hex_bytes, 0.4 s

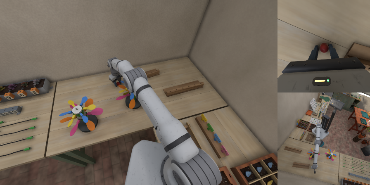R -178 789 680, 0 100 0, 71 0 70, 36. Base. Head 11 53. Camera 801, 0 80 60, 100 0 0

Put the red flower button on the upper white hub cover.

8008027A9800800800CFC800800800800800
